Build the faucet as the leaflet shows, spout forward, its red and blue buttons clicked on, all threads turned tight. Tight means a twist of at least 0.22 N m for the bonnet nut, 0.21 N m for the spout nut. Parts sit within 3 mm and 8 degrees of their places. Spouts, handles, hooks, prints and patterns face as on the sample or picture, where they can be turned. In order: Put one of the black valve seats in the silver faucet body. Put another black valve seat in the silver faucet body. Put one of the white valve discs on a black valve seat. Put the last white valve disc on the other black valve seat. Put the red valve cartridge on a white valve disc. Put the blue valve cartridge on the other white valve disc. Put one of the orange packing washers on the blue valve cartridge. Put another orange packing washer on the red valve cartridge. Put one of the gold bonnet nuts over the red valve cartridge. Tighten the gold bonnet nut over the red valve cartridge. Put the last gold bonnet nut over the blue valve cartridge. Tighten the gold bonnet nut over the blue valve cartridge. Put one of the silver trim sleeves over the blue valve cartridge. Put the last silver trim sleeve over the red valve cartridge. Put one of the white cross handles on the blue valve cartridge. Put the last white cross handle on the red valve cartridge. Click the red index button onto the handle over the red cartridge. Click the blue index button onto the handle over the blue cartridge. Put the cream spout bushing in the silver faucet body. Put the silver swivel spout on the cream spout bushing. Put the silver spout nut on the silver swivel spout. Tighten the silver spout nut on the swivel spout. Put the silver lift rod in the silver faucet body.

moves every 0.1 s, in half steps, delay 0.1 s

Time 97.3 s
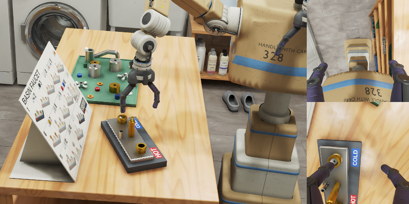C529 R507715626500600500590500543100t500441646i500558646e518615675 L633656627500600500401500512126t500575646i500426647e688591662

hold
hold
R504498502
R503502500
R503504500
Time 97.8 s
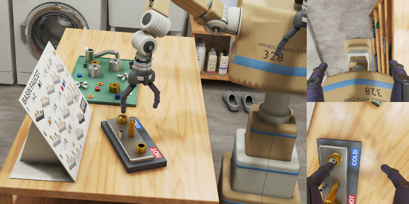C529 R507715626500600500590500543100t500441646i500558646e518615674 L633656627500600500401500512126t500575646i500426647e688591662

R501504502
R502504503
R502506503
R504506502
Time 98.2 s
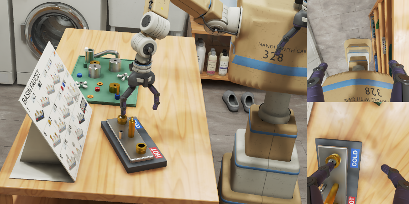C529 R507717626500600500590500543100t500441646i500558646e518616674 L633656627500600500401500512126t500575646i500426647e688591662

R503506500
R501504502
R501504502
R502506503
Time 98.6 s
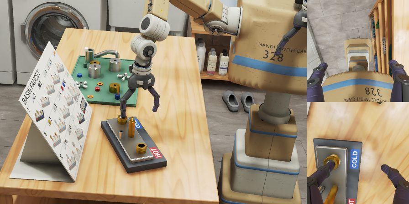C529 R507719626500600500590500543099t500442646i500558646e517617673 L633656627500600500401500512126t500575646i500426647e688591662

R504506502
R501508502
R501508502500498500500t500498500
R501512502
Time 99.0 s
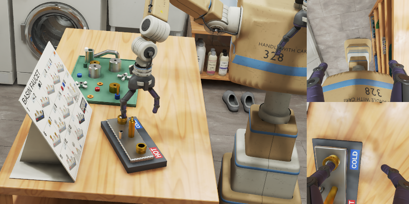C529 R507720626499600499590501543098t500443646i500558646e517618673 L633656627500600500401500512126t500575646i500426647e688591661

R501498502500500500500t500497500
hold
R501498502502500496500t500497500
Rt500496500
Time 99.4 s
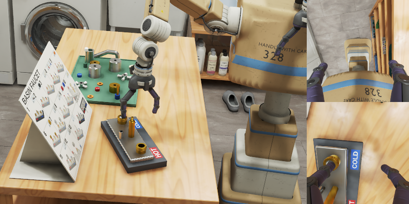C529 R507719626499600499590501543098t500443646i500558646e517618673 L633656627500600500401500512126t500575646i500426647e688591661

hold
Rt500496500
R501498502t500496500
R501492502
R501482502
